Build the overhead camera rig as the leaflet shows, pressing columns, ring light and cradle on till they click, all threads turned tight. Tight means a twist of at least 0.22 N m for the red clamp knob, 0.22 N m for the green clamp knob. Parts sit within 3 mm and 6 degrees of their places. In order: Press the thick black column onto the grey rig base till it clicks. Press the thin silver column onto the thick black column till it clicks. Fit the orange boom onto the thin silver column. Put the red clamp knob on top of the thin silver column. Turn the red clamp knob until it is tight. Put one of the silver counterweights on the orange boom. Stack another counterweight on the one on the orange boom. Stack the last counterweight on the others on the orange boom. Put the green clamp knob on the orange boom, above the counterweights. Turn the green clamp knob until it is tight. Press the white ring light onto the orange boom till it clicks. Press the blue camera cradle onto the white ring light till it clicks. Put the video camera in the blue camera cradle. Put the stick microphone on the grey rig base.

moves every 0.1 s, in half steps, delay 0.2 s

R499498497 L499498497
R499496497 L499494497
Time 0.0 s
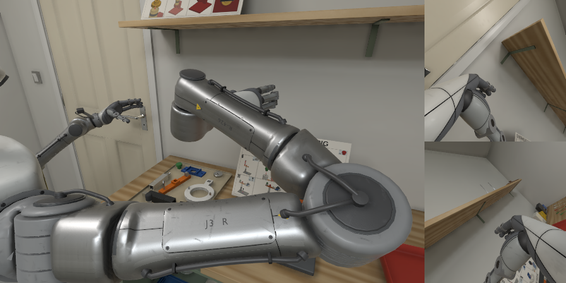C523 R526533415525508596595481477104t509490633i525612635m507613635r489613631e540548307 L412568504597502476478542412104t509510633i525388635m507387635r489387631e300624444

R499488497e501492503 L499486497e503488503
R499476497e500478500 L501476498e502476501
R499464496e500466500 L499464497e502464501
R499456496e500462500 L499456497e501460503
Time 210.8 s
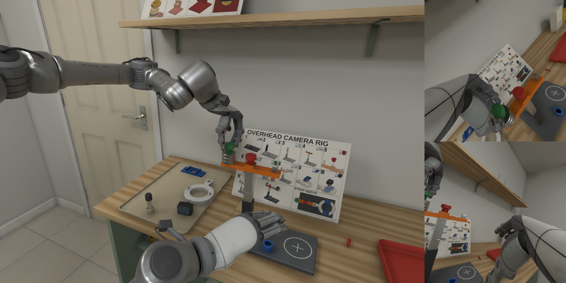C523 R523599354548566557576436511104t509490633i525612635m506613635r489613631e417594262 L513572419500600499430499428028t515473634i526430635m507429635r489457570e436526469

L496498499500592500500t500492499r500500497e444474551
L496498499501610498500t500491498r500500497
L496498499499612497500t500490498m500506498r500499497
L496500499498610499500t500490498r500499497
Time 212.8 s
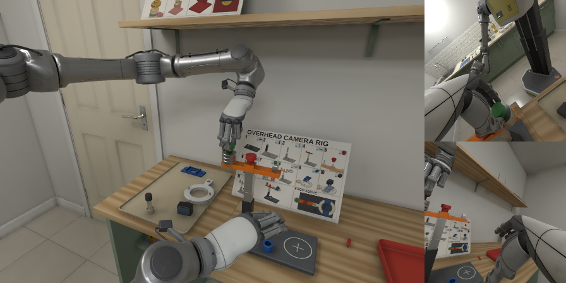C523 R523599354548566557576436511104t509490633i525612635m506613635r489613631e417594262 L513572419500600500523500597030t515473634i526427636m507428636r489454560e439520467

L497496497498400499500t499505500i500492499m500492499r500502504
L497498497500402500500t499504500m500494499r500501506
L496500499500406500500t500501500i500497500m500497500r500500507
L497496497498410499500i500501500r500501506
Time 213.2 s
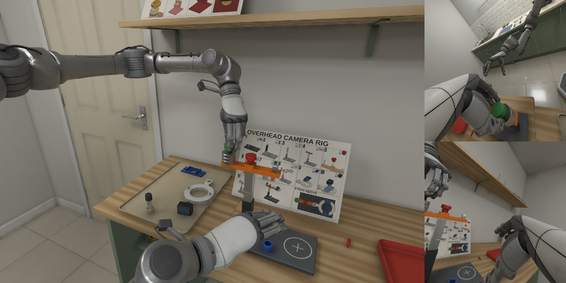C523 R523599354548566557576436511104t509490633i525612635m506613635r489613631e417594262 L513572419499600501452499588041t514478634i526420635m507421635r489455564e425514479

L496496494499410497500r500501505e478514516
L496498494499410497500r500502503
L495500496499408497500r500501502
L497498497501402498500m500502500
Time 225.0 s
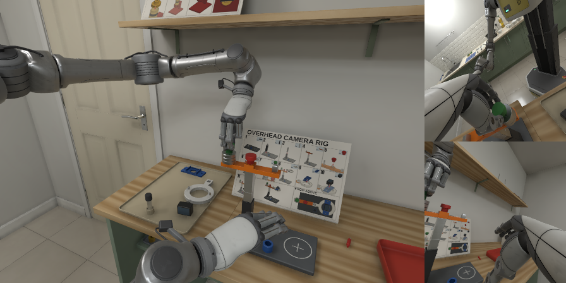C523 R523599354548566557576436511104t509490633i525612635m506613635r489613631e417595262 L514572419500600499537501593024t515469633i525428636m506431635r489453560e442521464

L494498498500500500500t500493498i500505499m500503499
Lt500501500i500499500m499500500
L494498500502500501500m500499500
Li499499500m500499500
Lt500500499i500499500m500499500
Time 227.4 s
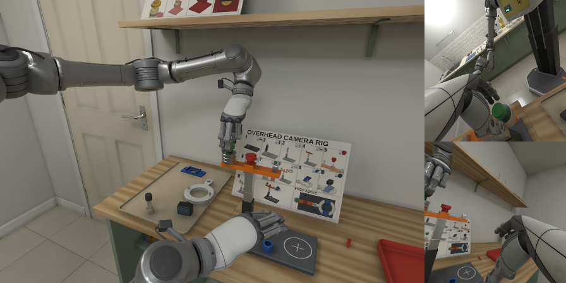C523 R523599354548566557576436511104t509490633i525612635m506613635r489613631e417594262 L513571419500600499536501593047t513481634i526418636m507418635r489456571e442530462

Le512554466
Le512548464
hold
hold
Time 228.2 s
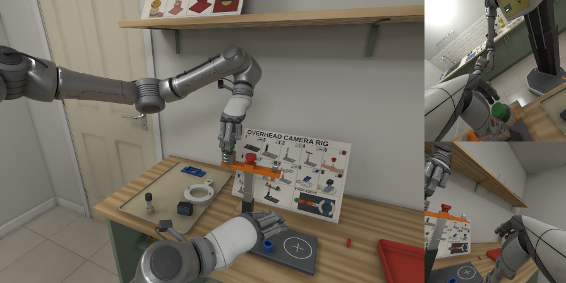C523 R523599354548566557576436511104t509490633i525612635m506613635r489613631e417594262 L513568419500600500536500593047t513481634i526418636m507418635r489456571e443541457

L474464569506464477500e428474587
L464500598505452466500e386504604
L460536609506446460500t500499500m500501500e359526602
L462564610502444458500
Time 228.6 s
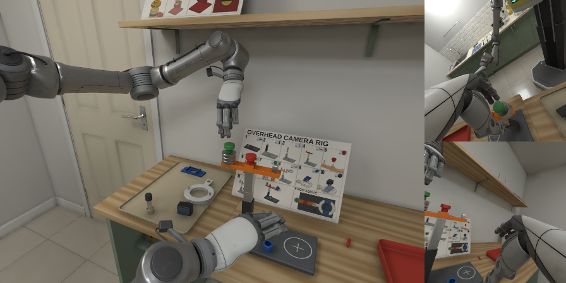C523 R523599354548566557576436511104t509490633i525612635m506613635r489613631e417594262 L509564435518598507507492599047t513481634i526418636m507418635r489456571e428535474

L465578600496446463500
L470586593490448473500
L473594590487450483500i500501500
L476602587483450494500
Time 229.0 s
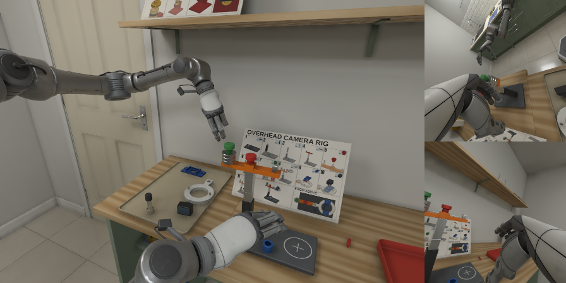C523 R523599354548566557576436511104t509490633i525612635m506613635r489613631e417594262 L503579455535593514471497596046t514480634i526418636m507419635r489456571e397542489

L479606584478450503500
L481610578476450515500
L483610574477452524500
L486604565481456525500
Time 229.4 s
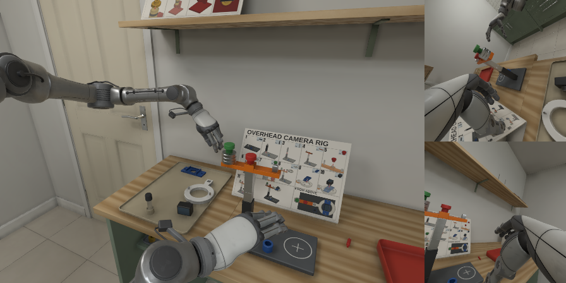C523 R523599354548566557576436511104t509490633i525612635m506613635r489613631e417594262 L499601473528595511438509578045t514480634i526419636m507419635r489456571e384552489

L488596553483460526500
L490584541486464523500
L491572531492470518500
L492560523495476515500
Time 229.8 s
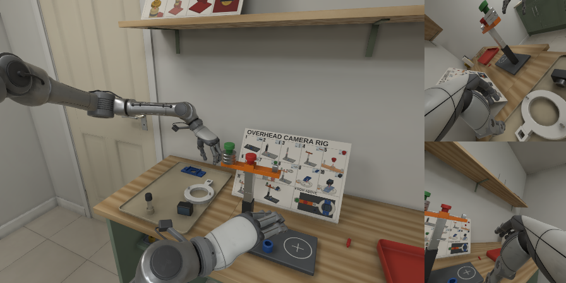C523 R523599354548566557576436511104t509490633i525612635m506613635r489613631e417594262 L496622485509600503417506555045t514480634i526419636m507419635r489456571e387559486

L495550515497482509500
L495540507498488506500
L497532503
L498518499
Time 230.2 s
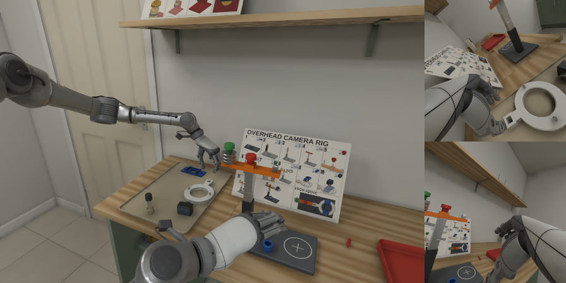C523 R523599354548566557576436511104t509490633i525612635m506613635r489613631e417594262 L495634489500600499410500543045t514480634i526419636m507419635r489456571e390564482

L499506497
hold
hold
hold
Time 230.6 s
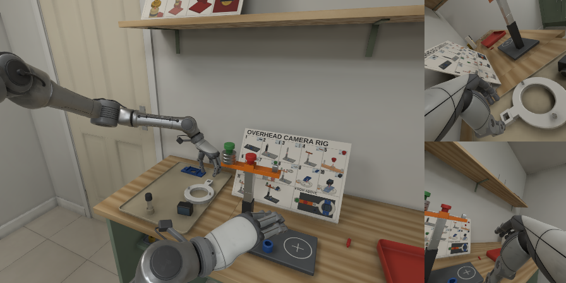C523 R523599354548566557576436511104t509490633i525612635m506613635r489613631e417594262 L495636489500600500410500543045t514480634i526419636m507419635r489456571e391565481

L497516497
L497536497
L497548497
L496548499
L497540497
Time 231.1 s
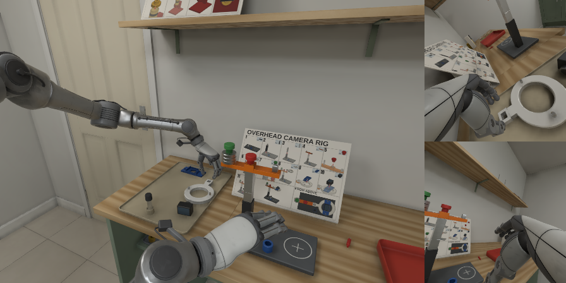C523 R523599354548566557576436511104t509490633i525612635m506613635r489613631e417594262 L495643489500600500410500543045t514480634i526419636m507419635r489456571e392569479

L499526497503500499500
L499512497
L496502499
hold
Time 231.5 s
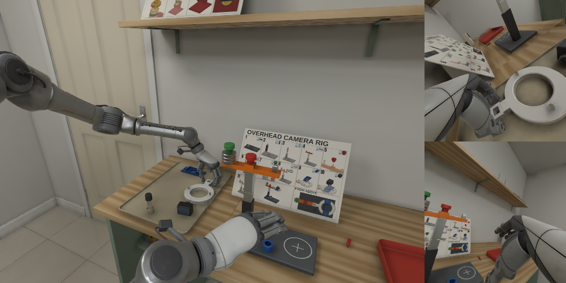C523 R523599354548566557576436511104t509490633i525612635m506613635r489613631e417594262 L495650489500600500410500543045t514480634i526419636m507419635r489456571e394572476

Lt500498500i500503500m500502500
L498498499t501495500i500506500m500505500
hold
Lt501495500i500507499m500505500
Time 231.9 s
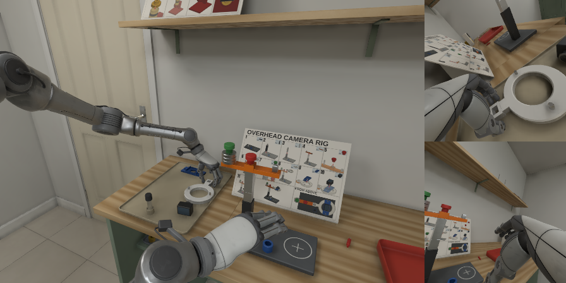C523 R523599354548566557576436511104t509490633i525612635m506613635r489613631e417594262 L495650489501600500410500543042t514478634i526420636m507421635r489456571e394572476

Lt501496500i500508499m500505500
Lt501496500m500505500
Lt501496500i500505500m500505500
Lt501495500i499499500m500505500
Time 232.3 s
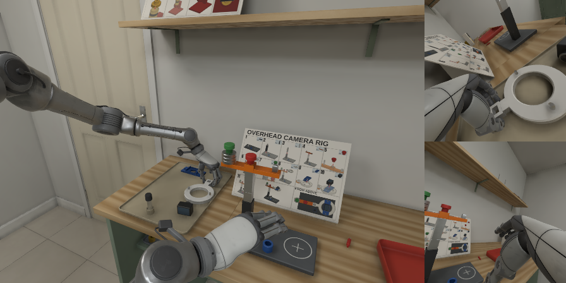C523 R523599354548566557576436511104t509490633i525612635m506613635r489613631e417594262 L495650489500600500410500543031t515474634i526427635m507426635r489456571e394572476

Lt500499500m500505500
Lt501488497i499505499m500504498r500500499
Lt502476493i499512497m499509496r500500497
Lt504467488i498516495m499513493
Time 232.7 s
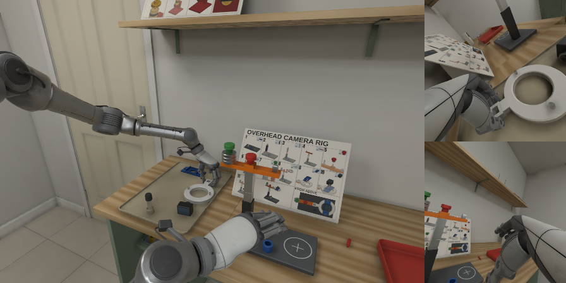C523 R523599354548566557576436511104t509490633i525612635m506613635r489613631e417594262 L495650489500600501410500543029t515473635i525427635m507430636r489456571e394572476

Lt503469489m499514494r500500497
Lt503469489i498515496m500515494r500500497
Lt503469489r500500497
Lt503469489r500499497
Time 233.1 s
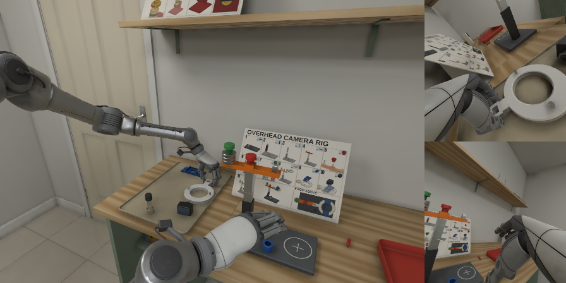C523 R523599354548566557576436511104t509490633i525612635m506613635r489613631e417594262 L495650489500600501410500543024t515471634i525430635m507430635r489456567e394572476

Lt503469489i498515495r500499497
Lt503469489r500499497
Lt503469489r500499497
Lt503469489
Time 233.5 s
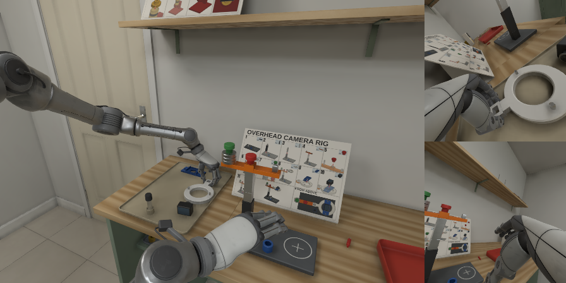C523 R523599354548566557576436511104t509490633i525612635m506613635r489613631e417594262 L495650489500600500410500543024t515471634i525431635m508431635r489455563e394572476

L498498499t503469489r500499498
Lt503469489r500499499
Lt503469489
Lt503469489
Lt503469489
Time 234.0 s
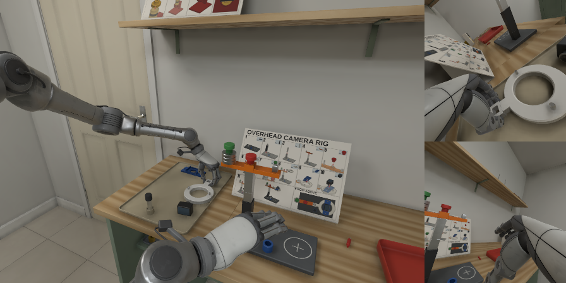C523 R523599354548566557576436511104t509490633i525612635m506613635r489613631e417594262 L495650489500600500410500543024t515471634i525431635m508431635r489454560e394572476

L498484499t503469489
L498462499500498500500t503469489
L508432496502490494500t503469489
L525404490504480489500t503469489
L540386482505470480500t503469488
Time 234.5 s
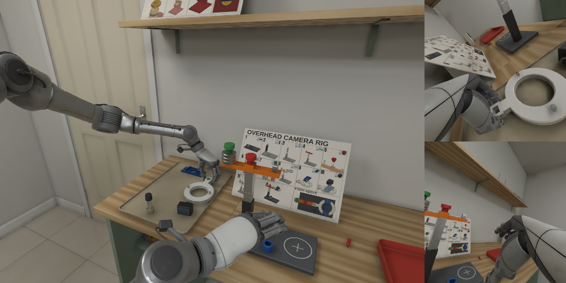C523 R523599354548566557576436511104t509490633i525612635m506613635r489613631e417594262 L496641489503600502407502538024t515471634i525431635m508431635r489454560e391569479

L551382475505464474500t503469488
L558382467502460469500t503469489
L561386458501460466500t503469489e509562455
L562388449501460466500t503469489
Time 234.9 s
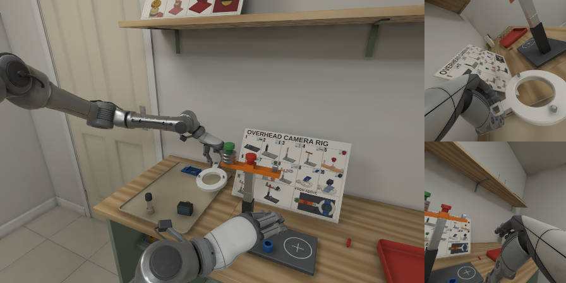C523 R523599354548566557576436511104t509490633i525612635m506613635r489613631e417594262 L509615484521598508403519512024t515471634i525431635m508431635r489454560e386569480

L563392441498458468500t503469489
L562398430493458470500t503469489
L559404421490458475500t503469489
L555408409484458484500t503469489
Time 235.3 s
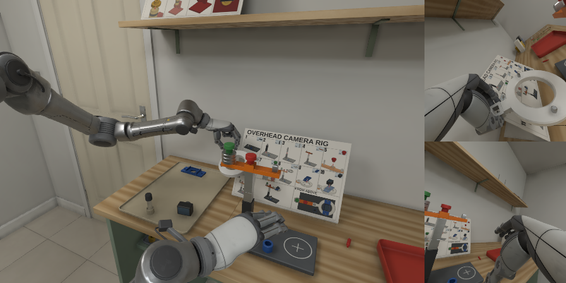C523 R523599354548566557576436511104t509490633i525612635m506613635r489613631e417594262 L521596474537592514409538486024t515471634i525431635m508431635r489454560e395584465

L552416399482460492500t503469489
L549420390479460499500t503469489m498514494
L546428385477460507500t503469489
L542434379476460515500t503469489
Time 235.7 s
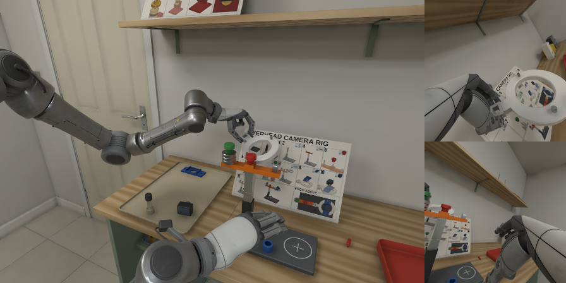C523 R523599354548566557576436511104t509490633i525612635m506613635r489613631e417594262 L533578454539591513421541455024t515471634i525431635m507431635r489454560e418588443

L537442373476460521500t503469489
L534452372477462524500t503469489
L529464373479464524500t503469489
L523478385483468524500t503469489
